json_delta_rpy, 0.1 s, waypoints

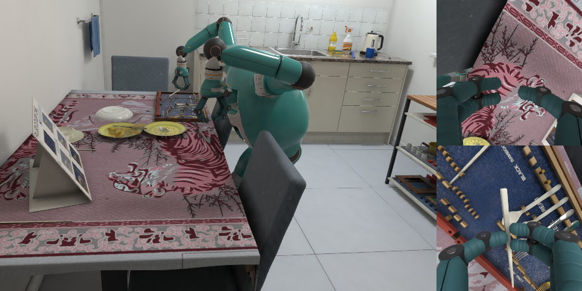R 248 -627 105, -1 -2 -100, -71 70 -1, 1, tips 0 -10 130, 12 8 131, -12 8 129. L 401 498 288, 0 0 -100, 94 34 0, 21, tips 0 20 130, 12 -18 130, -12 -18 130. Base. Camera 760 1609 690, -30 -87 -38, -95 31 6

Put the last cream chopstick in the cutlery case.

{"right": {"position": {"x": -21.1, "y": -29.4, "z": -8.7}, "rotation": {"roll": -0.5, "pitch": 0.3, "yaw": -11.6}, "grip": 0.00, "thumb": {"thumb_x": 0.0, "thumb_y": 2.0, "thumb_z": -1.1}, "index": {"index_x": 0.0, "index_y": -3.6, "index_z": -1.9}, "middle": {"middle_x": 0.0, "middle_y": -2.0, "middle_z": -1.2}}, "left": {"position": {"x": 0.2, "y": -0.1, "z": 0.0}, "grip": 0.18, "thumb": {"thumb_x": 0.0, "thumb_y": 0.5, "thumb_z": 0.0}, "index": {"index_x": 0.0, "index_y": -0.1, "index_z": 0.9}, "middle": {"middle_x": 0.0, "middle_y": -0.2, "middle_z": 0.9}}, "base": {"forward": 0.0, "left": -0.2, "turn_left": 0.0}}
